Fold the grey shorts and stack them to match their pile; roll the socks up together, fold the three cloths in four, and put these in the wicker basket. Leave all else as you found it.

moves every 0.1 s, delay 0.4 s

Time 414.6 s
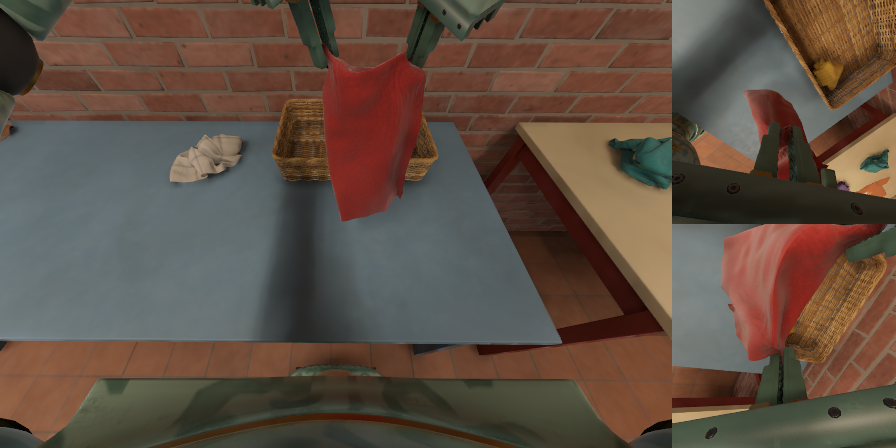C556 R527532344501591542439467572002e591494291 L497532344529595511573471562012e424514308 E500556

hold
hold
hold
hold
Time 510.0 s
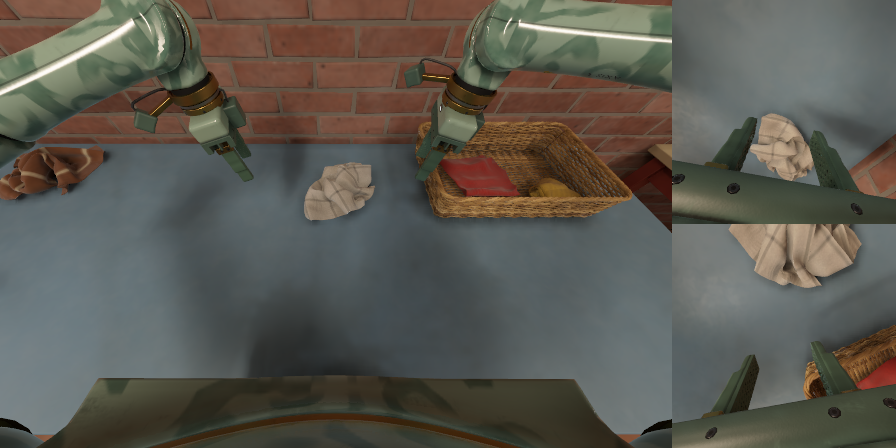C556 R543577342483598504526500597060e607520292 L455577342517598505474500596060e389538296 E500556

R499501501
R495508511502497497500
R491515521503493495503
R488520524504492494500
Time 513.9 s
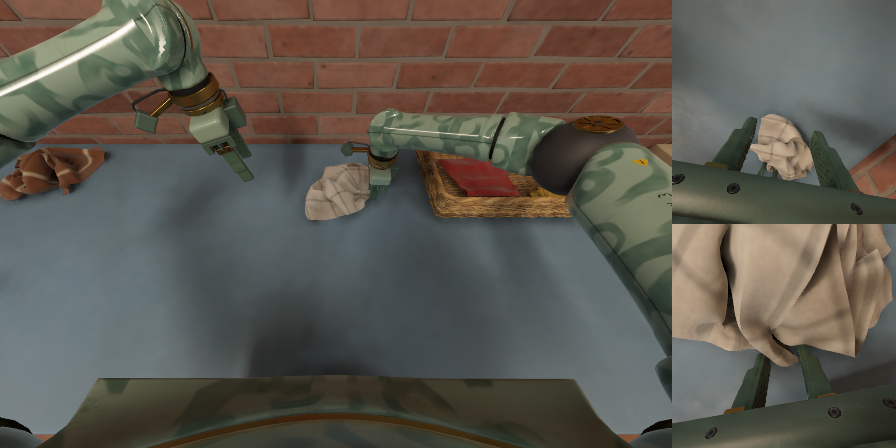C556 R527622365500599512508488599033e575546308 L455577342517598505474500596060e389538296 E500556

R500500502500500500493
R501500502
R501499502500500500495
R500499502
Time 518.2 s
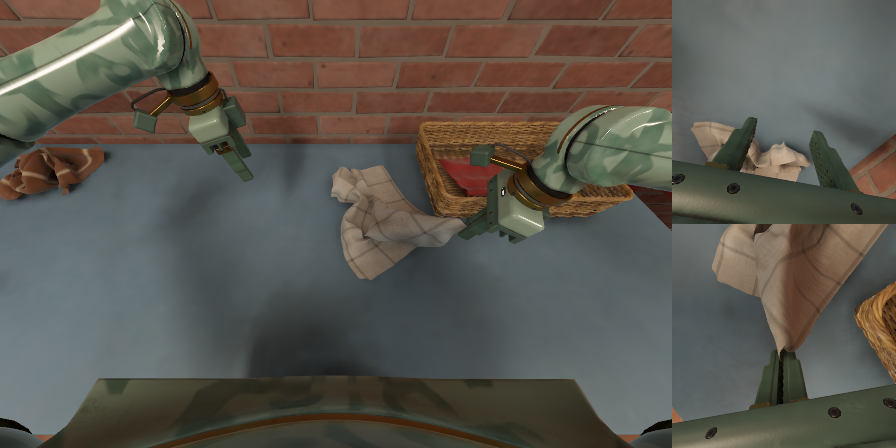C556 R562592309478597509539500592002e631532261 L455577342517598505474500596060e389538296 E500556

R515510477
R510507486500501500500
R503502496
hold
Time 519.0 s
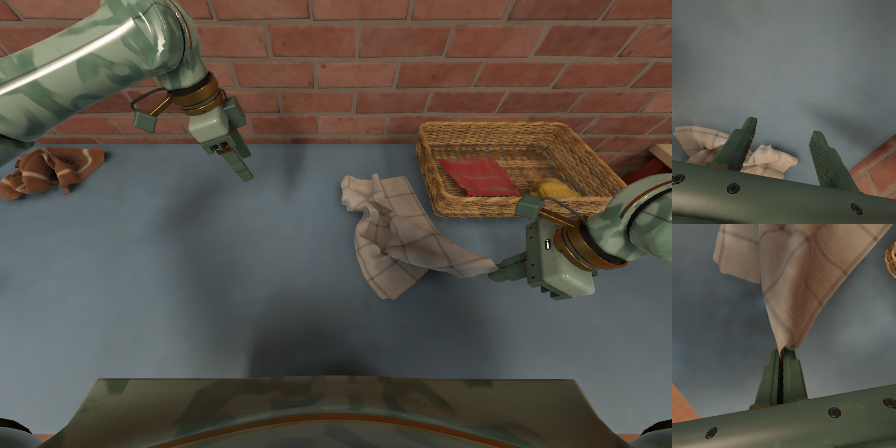C556 R572599292477597511543500590002e637537236 L455577342517598505474500596060e389538296 E500556

hold
L513501491500498500497
L527503482500497500500
L533505479500496500500
L532506480500496500500
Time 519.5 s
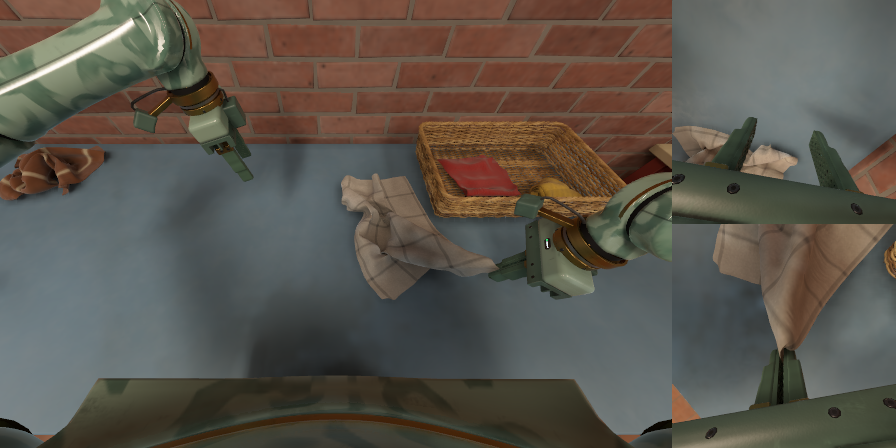C556 R572598292477597511543500590002e637537236 L455577342517598505474500596060e389538296 E500556

L530507480500496500500
L530507480500496500496
L531508480500496500500
L530508480500496500500
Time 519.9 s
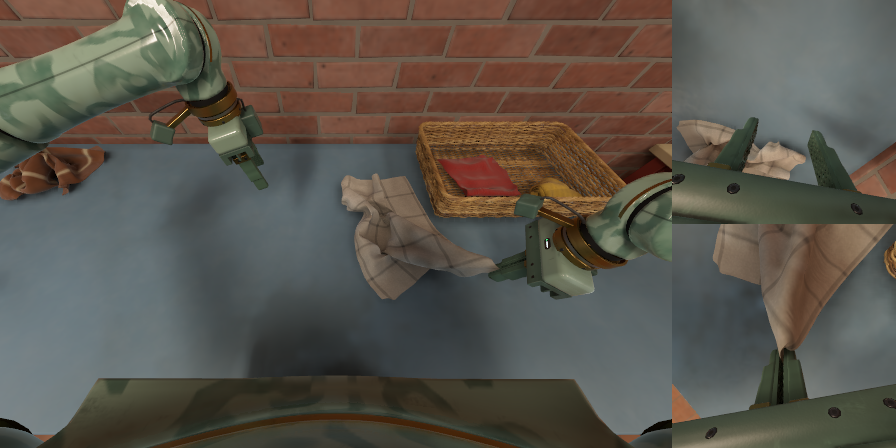C556 R572598292477597511543500590002e637537236 L464578336517598506470500595057e392537298 E500556

L530509480500496500500
L529510480500497499497
L529511479499496499500
L529511480499496500500
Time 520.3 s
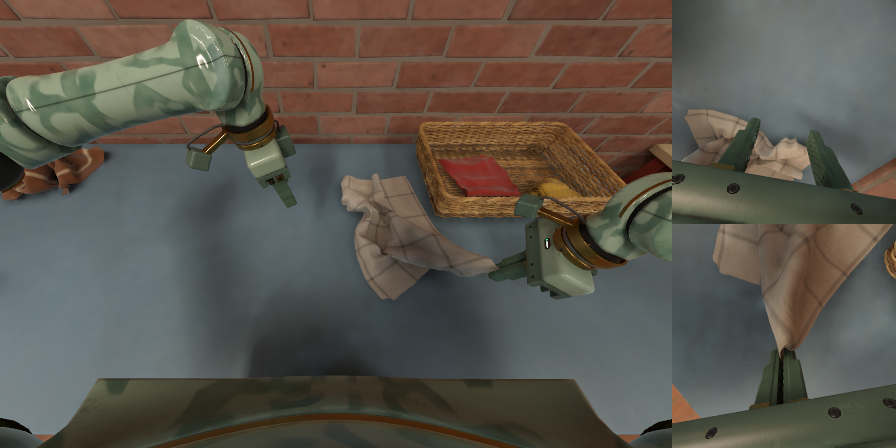C556 R572598292477597511543500590002e637537236 L477582327516599507464499593053e400537303 E500556

L529511480500496500500e527506509
L529511480500496500500
L529512479500496500500
L530513478500497500497
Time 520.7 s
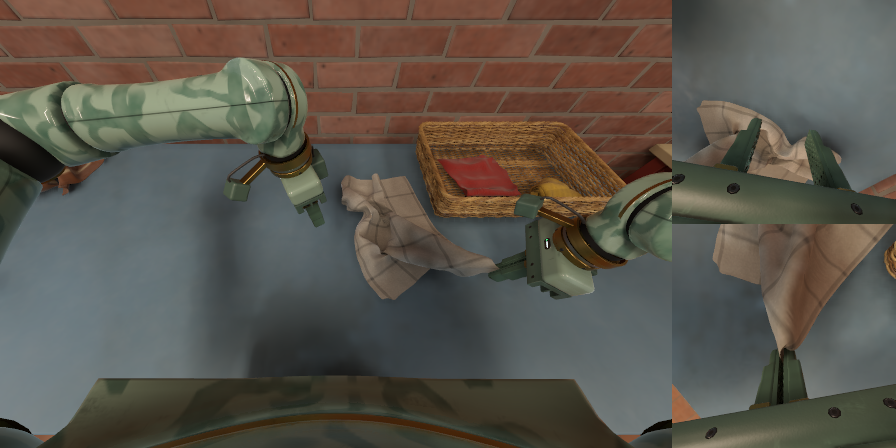C556 R572598292477597511543500590002e637537236 L490586318516598507458500591050e409538307 E500556

L532514476500497500500
L533515475499496500500
L533516475499496501500
L531518476499497501500e539512499
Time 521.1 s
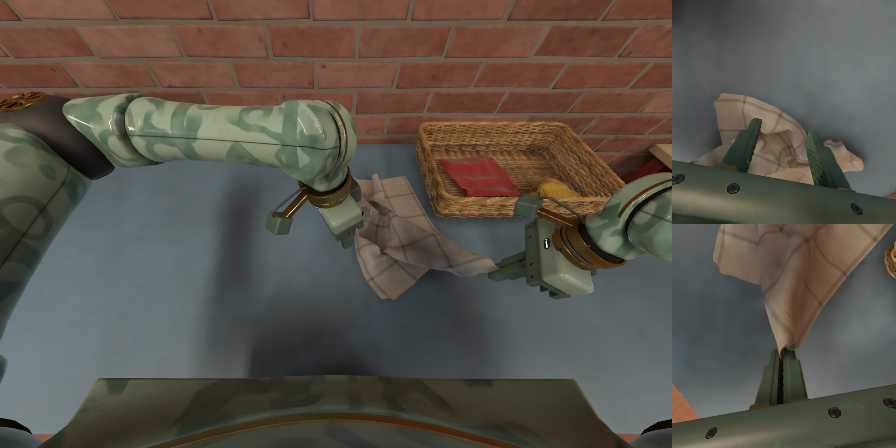C556 R572599292477597511543500590002e637537236 L503592310515599508453500588050e423539311 E500556

L528519479500497500500e534515496
L524519482500496500500e529514495
L519520486500496500500
L514522491499497500500
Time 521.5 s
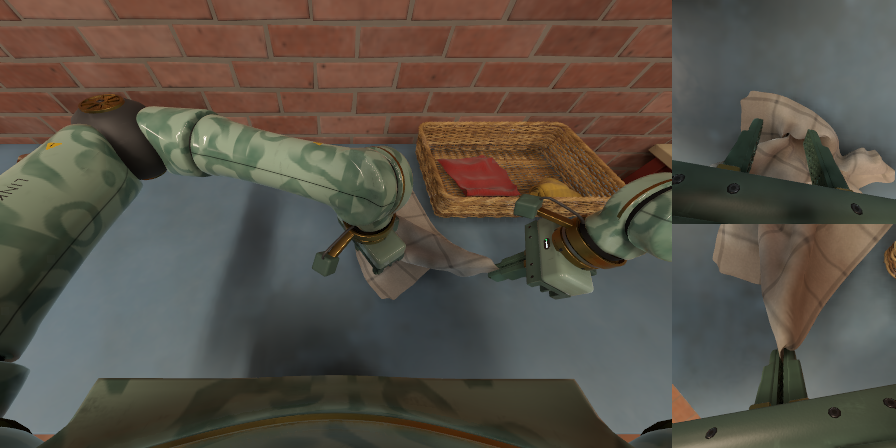C556 R572599292477597511543500590002e637537236 L517599299513599508448500585047e440541312 E500556

L508523496
L504524499
L503526500
L502525501
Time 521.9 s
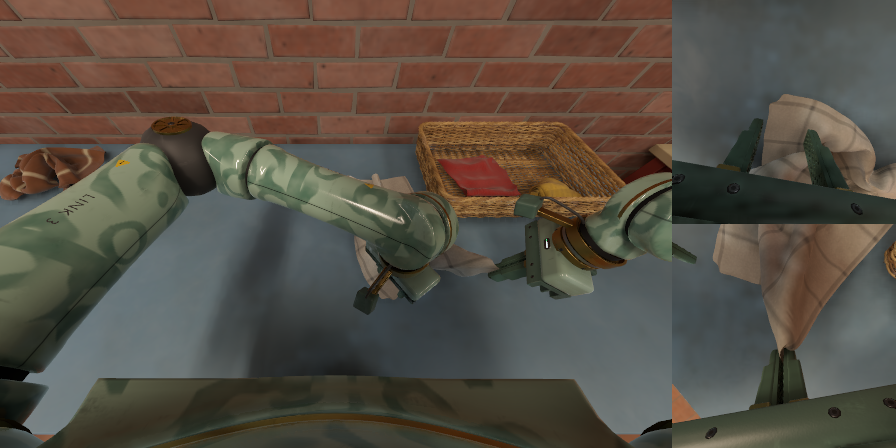C556 R572599292477597511543500590002e637537236 L528607291511599508443500582047e453547310 E500556

L501516501
hold
hold
hold
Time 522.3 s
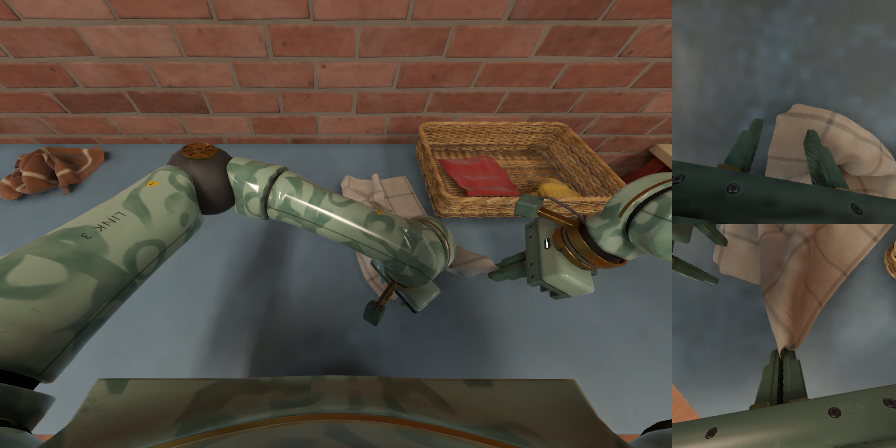C556 R572598292477597511543500590002e637537236 L530620290511599508442500582047e456557308 E500556

L499500501
L499501500
hold
hold
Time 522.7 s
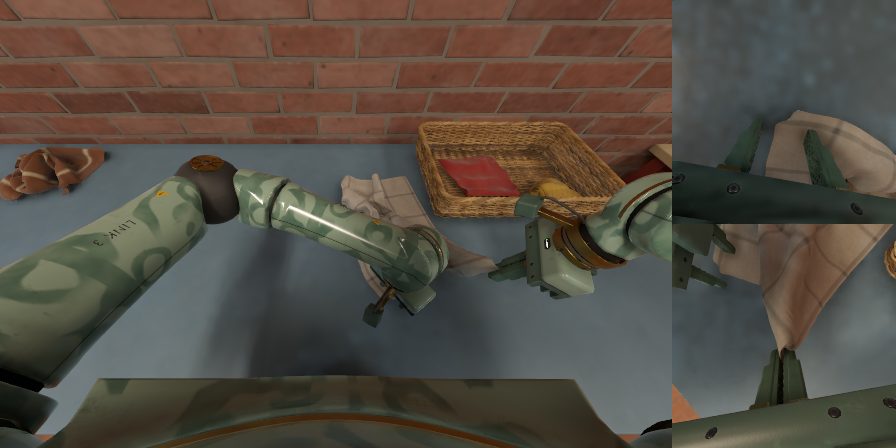C556 R572598292477597511543500590002e637537236 L531622291512599508442500582047e456558307 E500556

L500500500
L500500500500499500500
hold
hold
L500501500
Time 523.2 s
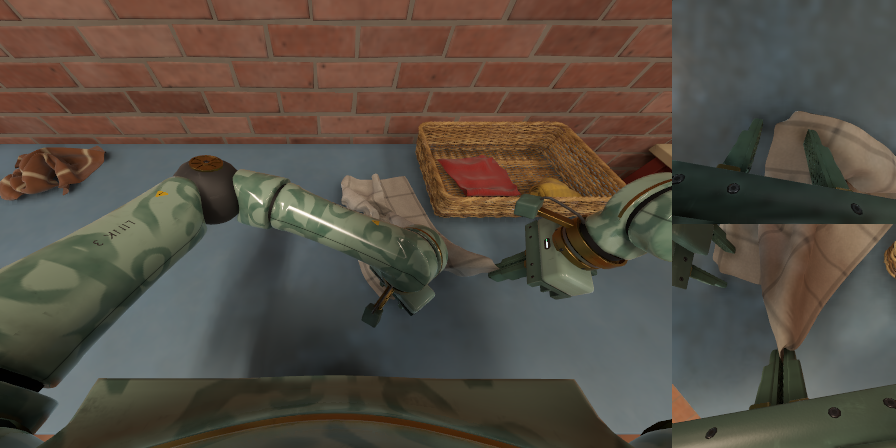C556 R572599292477597511543500590002e637537236 L530623291512599508443500582047e455558307 E500556

hold
L500502499
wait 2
L499501500500500500492
L499501501500500500486
hold
L499501501499500499490
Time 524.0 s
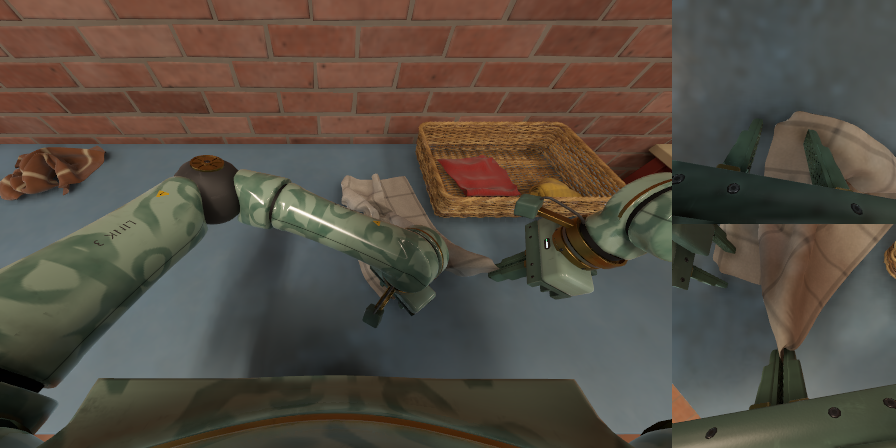C556 R572598292477597511543500590002e637537236 L531623291511599508442500581047e456558307 E500556

L499501501499500499490
L499502500500500500495
L499502501
L499501501500500500492
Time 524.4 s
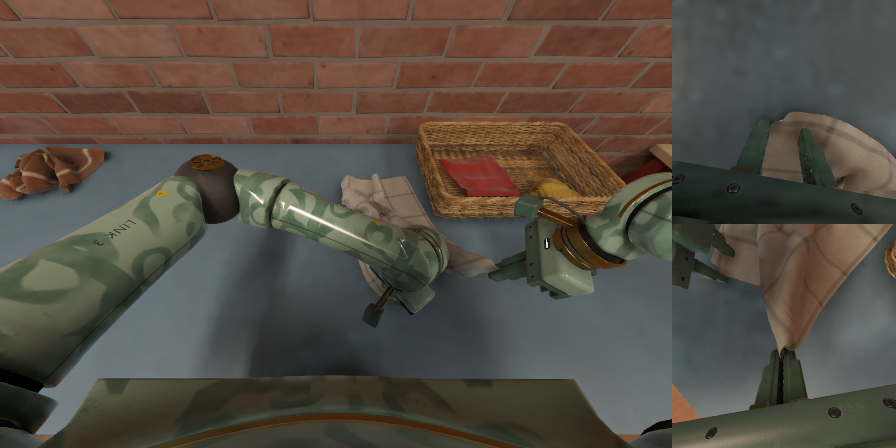C556 R572598292477597511543500590002e637537236 L530623291511599509442499581033e456557307 E500556

hold
L499502501500500500497
hold
L499501501500500500495
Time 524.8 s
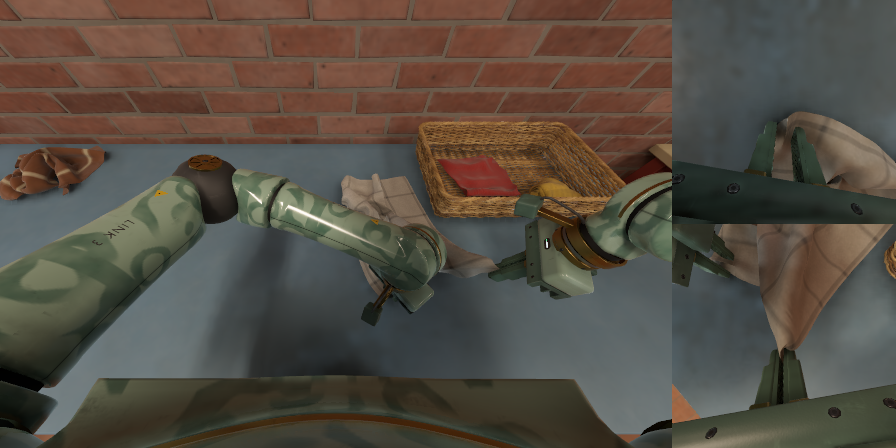C556 R572598292477597511543500590002e637537236 L530623292511599508442500581018e455557307 E500556

L498501501
L498502501
hold
hold
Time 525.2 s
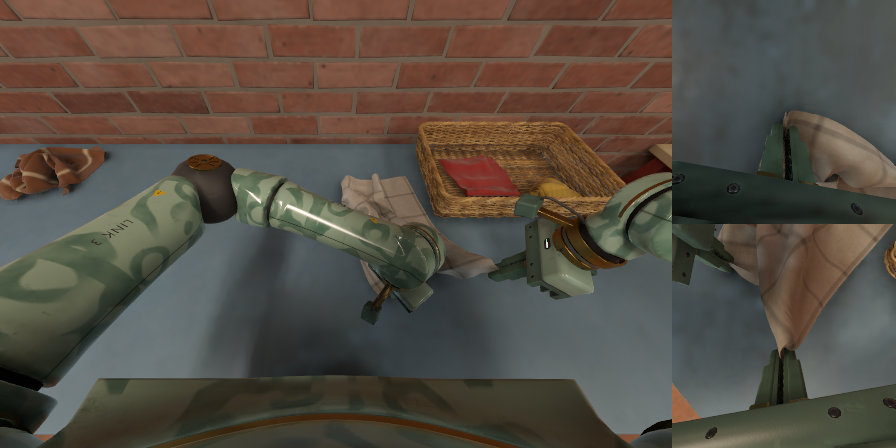C556 R572598292477597511543500590002e637537236 L530623292511599508442500581005e455557308 E500556

hold
R497498502500499500500 L493490502500502500500
R495496504500498500500 L487479503500504499500
R493494505500497500500 L485474503500505499500
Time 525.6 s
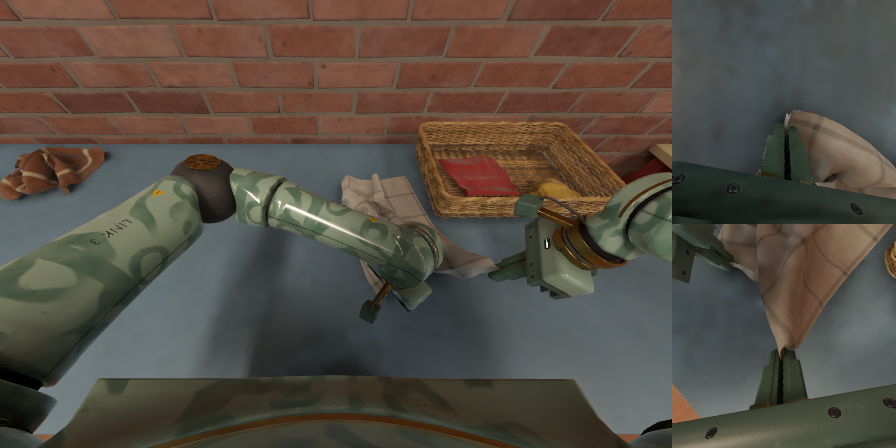C556 R572598292477597511543500590002e637537236 L530623292511599508442500581003e454557308 E500556

R493493506500497500500 L484474503501505499500
R493492507500497500500 L485474503501505499500e482486505
R492492507500497500500 L484475504500504499500
R492491507501497500500 L483476505500504500500
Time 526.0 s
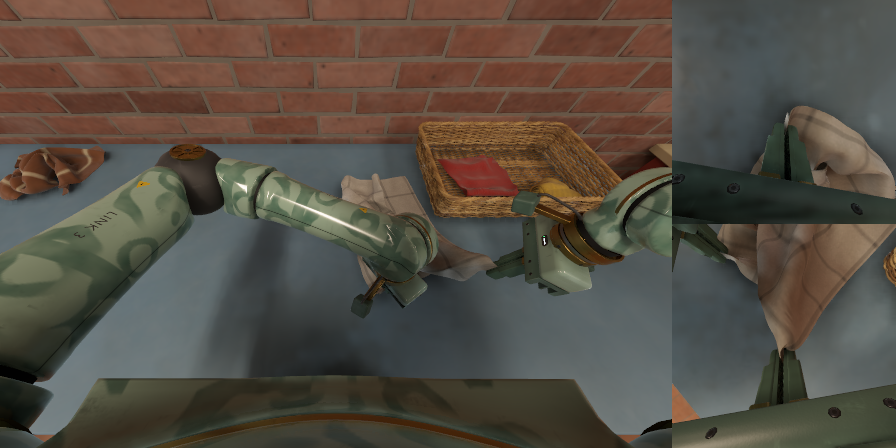C556 R571597293477597510541500591002e636536238 L526617293513599508445500584003e451555309 E500556

R491490508501497500500 L483475506501505500500
R490489509502497500500 L483475506503505500500
R489488510504497500500 L482476508504505500500
R488486510505497500500e496491514 L481477509505505500500
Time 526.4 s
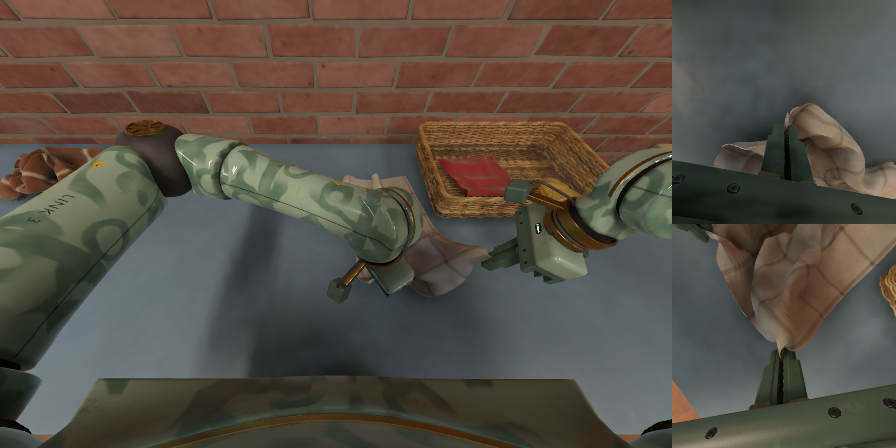C556 R568594296476597509537500593002e636535244 L519606295515599508451500587003e443548311 E500556

R486484511505497500500 L480477510506505500500
R485482512506497499500 L479477511506505500500
R484482512506496499500 L479478512505504500500
R484480512505496500500 L479478513505504500500e474491495
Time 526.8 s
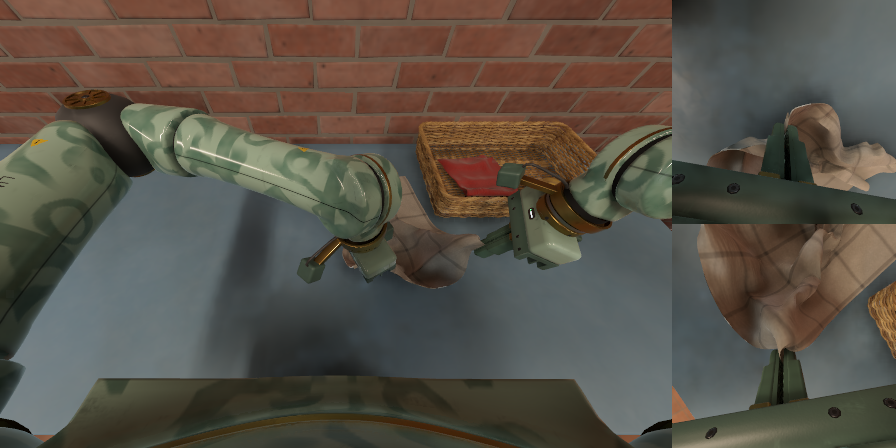C556 R563589301476596512533496594002e635534250 L512595298516598511457496590003e434540312 E500556

R483479512505497500500 L478478514506505500500
R482478513506497500500 L479478514506505500500
R482477513506496500500 L479478515506505500500
R482477514505496500500 L479478515506505500500
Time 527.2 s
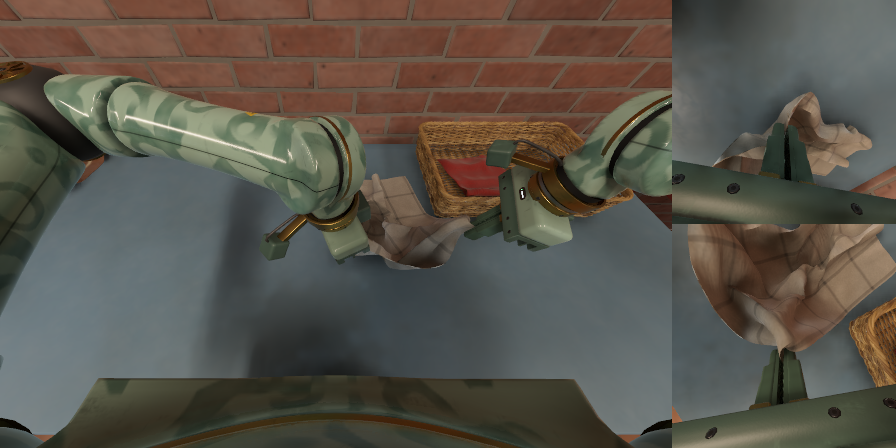C556 R557582306476595519527488595002e632529258 L503585304518597519464489593003e424533311 E500556

R482477513505497499500 L479477516506504499500
R482476514506497499500 L479477516505504500500
R483477514506496500500 L480477515505505500500
R484477514505496500500 L481476515506505500500
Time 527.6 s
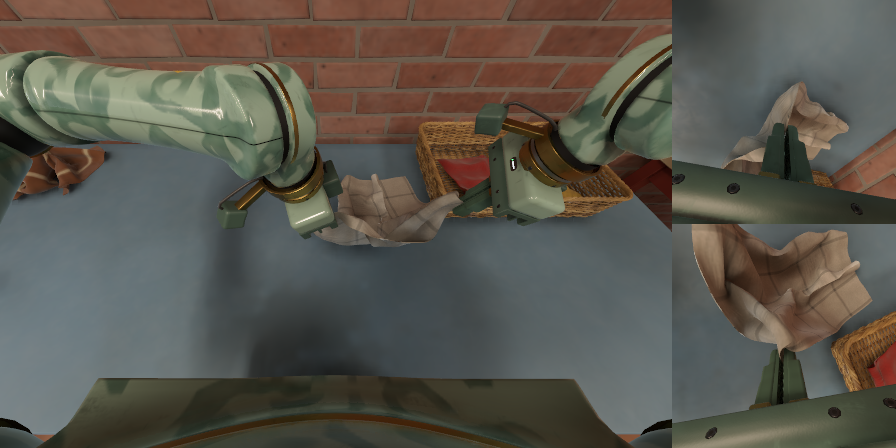C556 R549572312475594525522481596002e628524266 L494576310520595525471481594003e412529308 E500556

R485477514505497500500 L482476515506504500500
R485477514507497499500 L482475515507504501500
R486478514508497499500 L482475515508505501500
R486477515508497499500 L483475516508504502500
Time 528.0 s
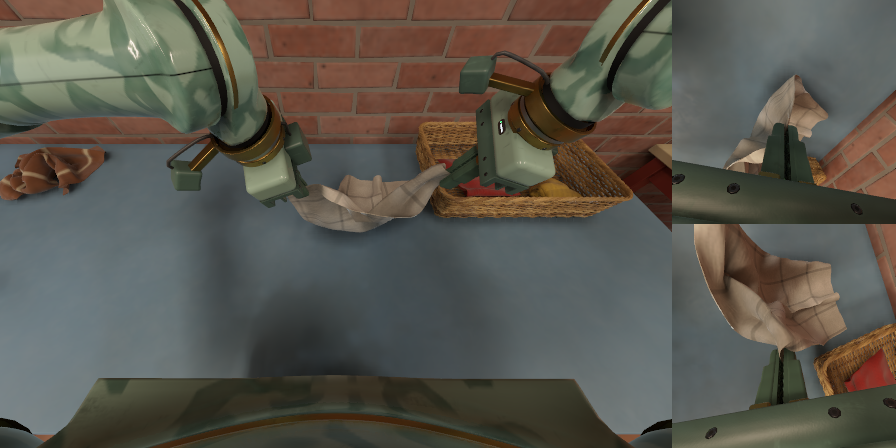C556 R542562318475592531517473595002e623518274 L485566317523592531477474594003e402526303 E500556

R486476515508497499500e488485507 L483474517508504502500
R487476516508498499500 L483473517508504502500
R487476516508498499500 L484474516508504502500
R487476516508497498500 L484473516508504502500e493500494
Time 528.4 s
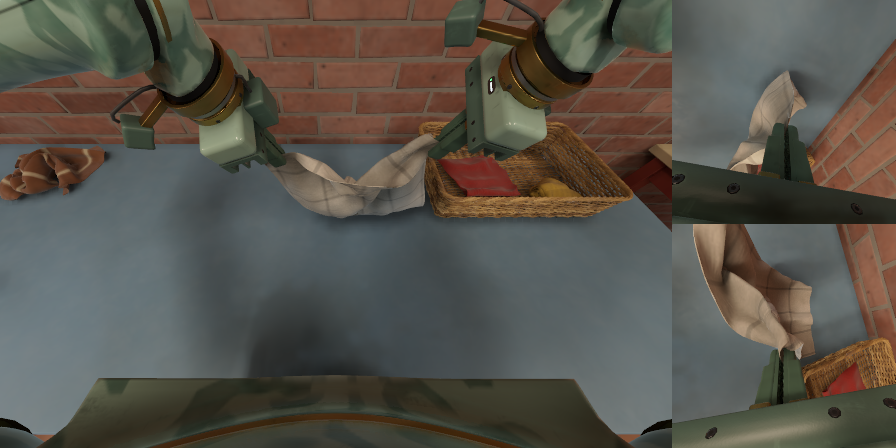C556 R535551325475588539512462592002e616512280 L476554325524588540485462591003e393523297 E500556

R488476516509497498500 L484472517508504502500
R488476516509497499500 L485473517508504502500
R488475516508497499500 L486473517508504502500
R488474516508497499500 L485472518508504502500
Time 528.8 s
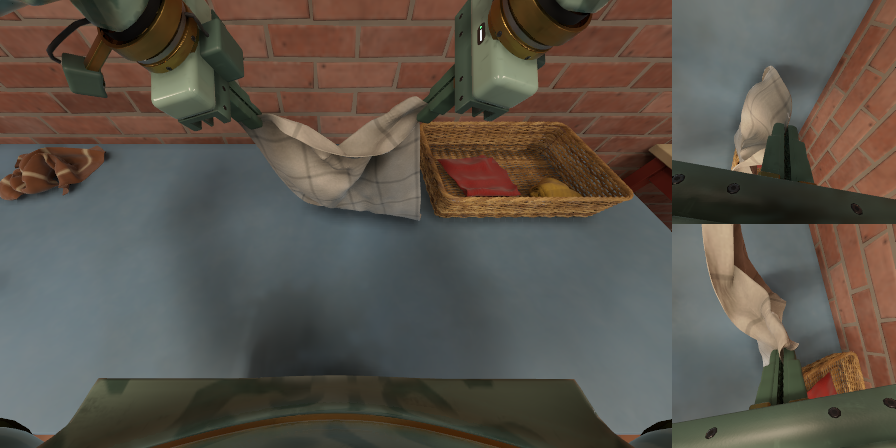C556 R529540333475584548507452587002e610506283 L469542332525584549492452587003e388522294 E500556

R488476515508498499500 L486474517507504501500
R493485510 L492483510505503501500
R498494503502499500500
hold
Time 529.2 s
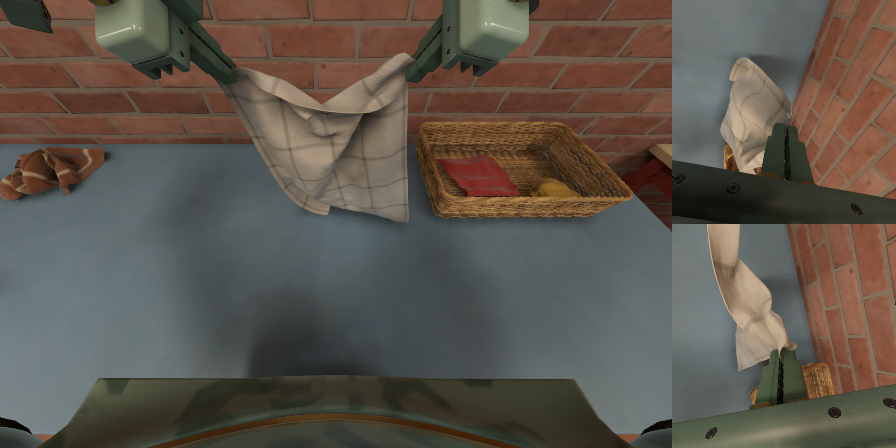C556 R525531339475579556503443582002e606503286 L463532339526579555498443582003e387521292 E500556

L501499499
hold
hold
hold
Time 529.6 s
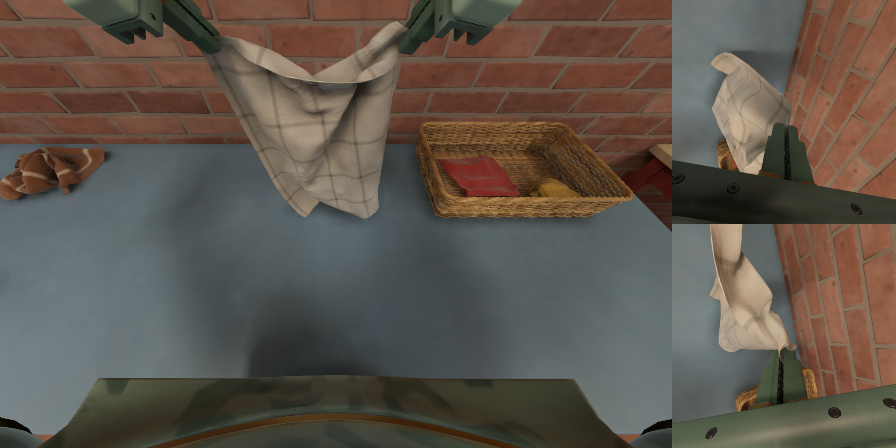C556 R522526342475576560501438579002e603501287 L460526343527576559501439579003e386521292 E500556

hold
hold
hold
hold
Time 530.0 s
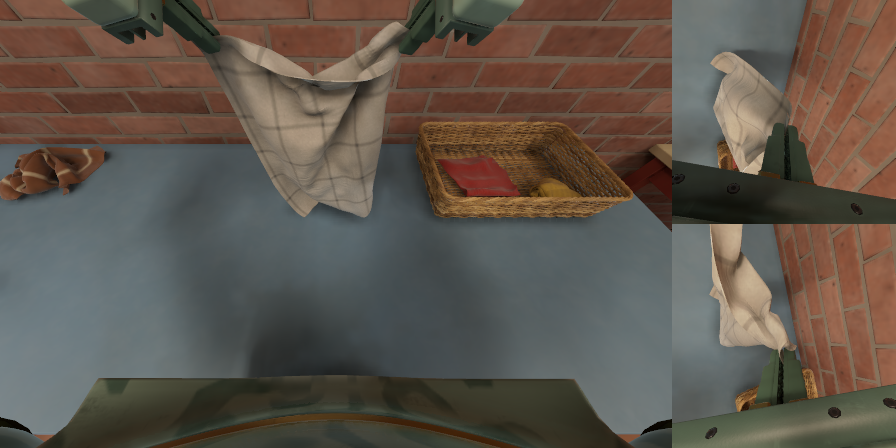C556 R522526342475576560501438579002e603501287 L461526343527576559501439579003e386521292 E500556

hold
hold
hold
hold
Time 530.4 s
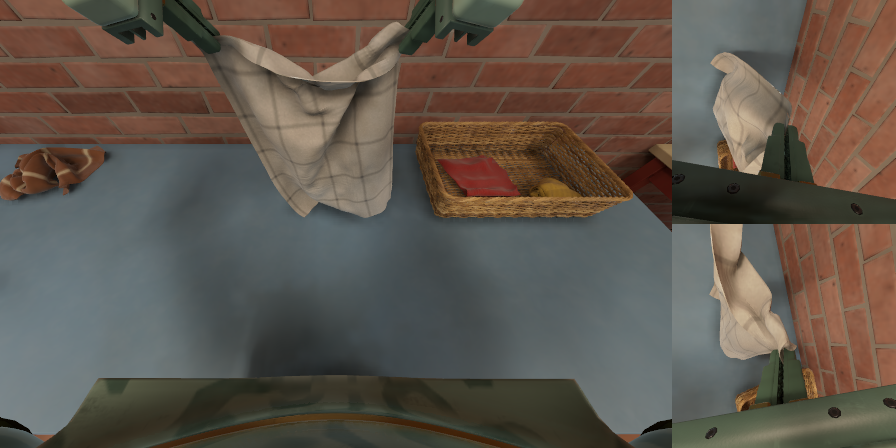C556 R522526342475576560501438579002e603501287 L461526343527576559501439579003e386521292 E500556

hold
hold
hold
hold
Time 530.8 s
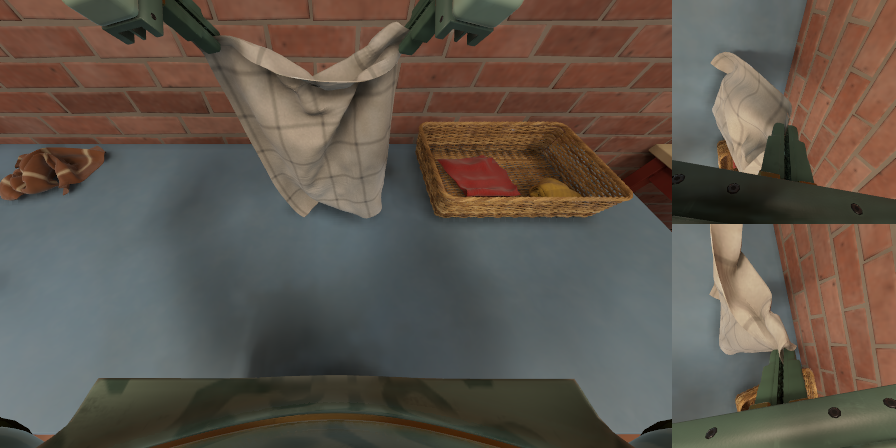C556 R522526342475576560501438579002e603501287 L461526343527576559501439579003e386521292 E500556

hold
hold
hold
hold
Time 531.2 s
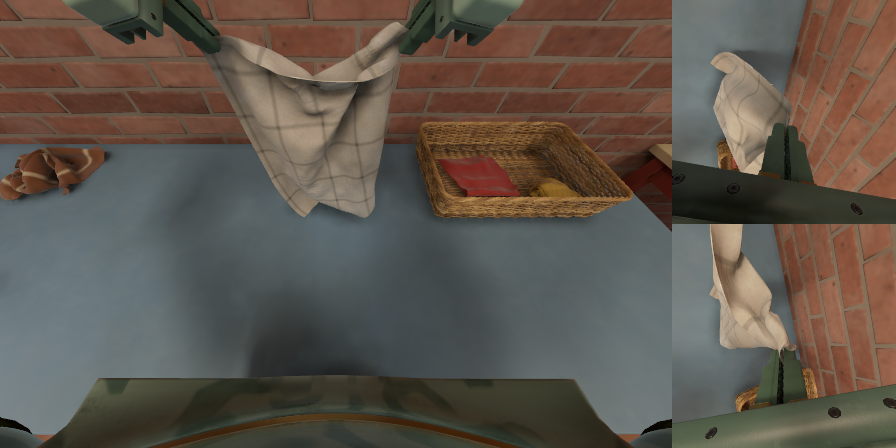C556 R522526342475576560501438579002e603501287 L461526343527576559501439579003e386521292 E500556

hold
hold
hold
hold
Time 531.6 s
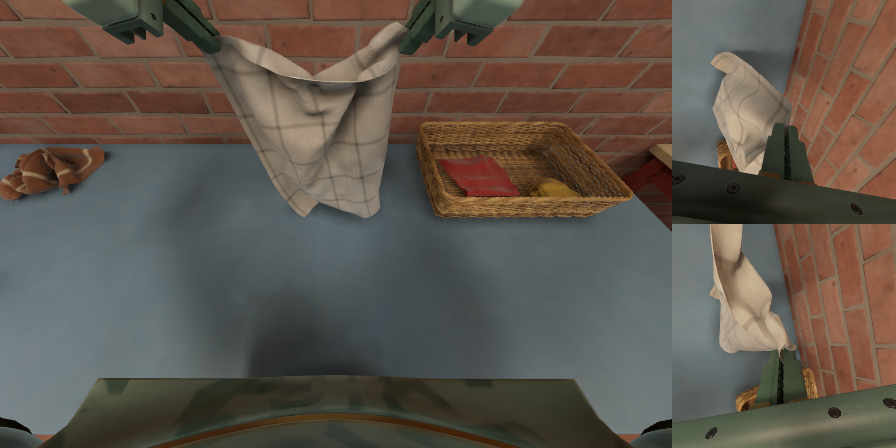C556 R522526342475576560501438579002e603501287 L461526343527576559501439579003e386521292 E500556

hold
hold
hold
hold
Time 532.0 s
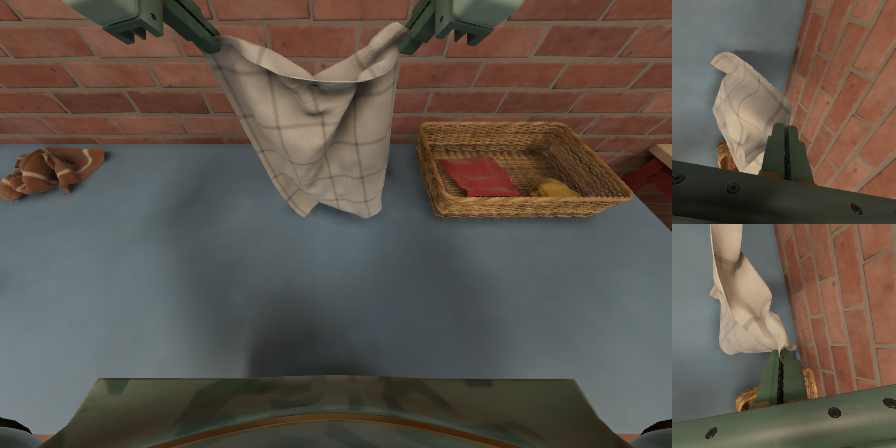C556 R522526342475576560501438579002e603501287 L461526343527576559501439579003e386521292 E500556

hold
hold
hold
hold
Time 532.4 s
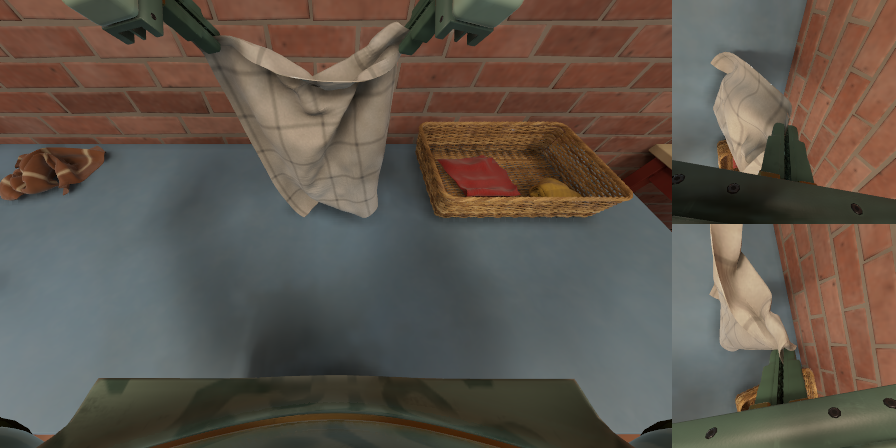C556 R522526342475576560501438579002e603501287 L461526343527576559501439579003e386521292 E500556

hold
hold
hold
hold
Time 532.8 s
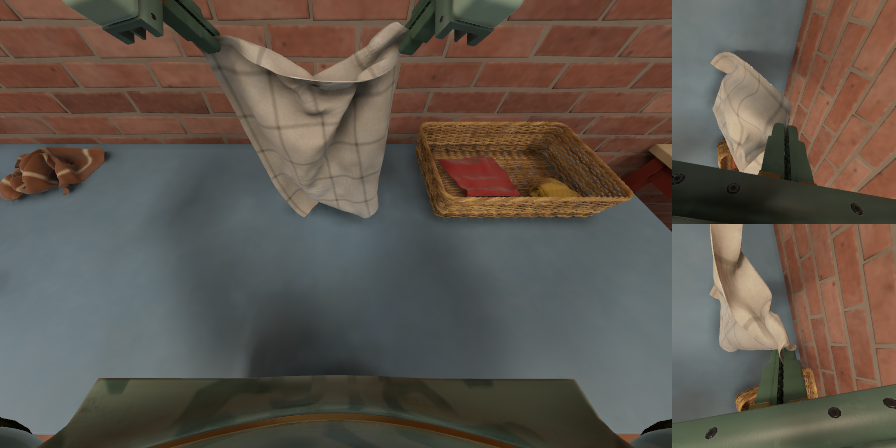C556 R522526342475576560501438579002e603501287 L461526343527576559501439579003e386521292 E500556

hold
hold
hold
hold
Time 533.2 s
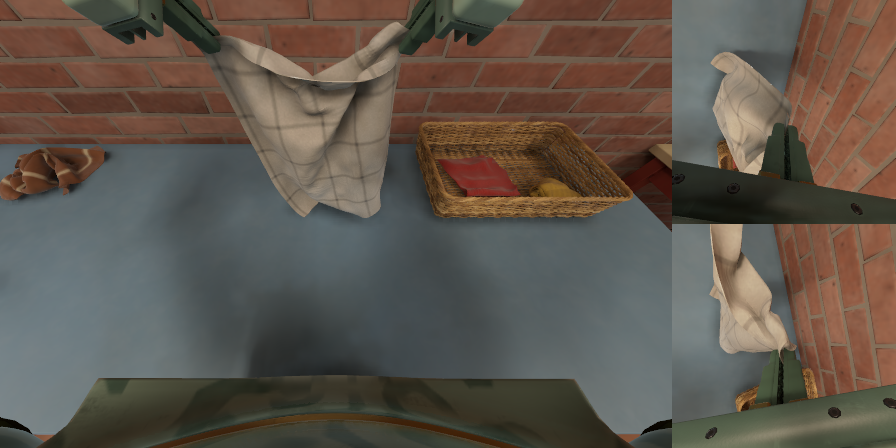C556 R522526342475576560501438579002e603501287 L461526343527576559501439579003e386521292 E500556

hold
hold
R500498501501500500500 L499498501501500500500
R499491510505500500500 L496491510505500500500
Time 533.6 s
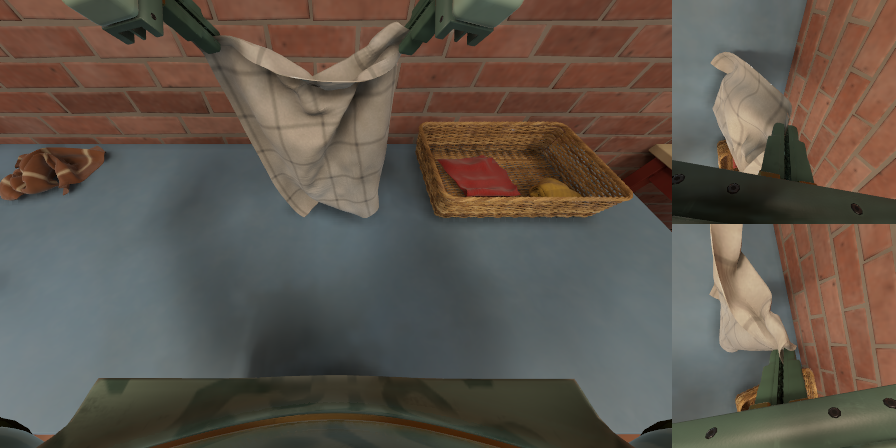C556 R522526342475576560501438579002e603501287 L461526343527576559501439579003e386521292 E500556

R498483520509500500500 L492483520509500500500
R498481525511500500500 L491482525511500500500
R499484525511500500500 L491484525511500500500
R500487524511500500500 L492487524512500500500
R500490523511500501500 L493491523512499500500
R500494523511500501500 L493494523510499500500
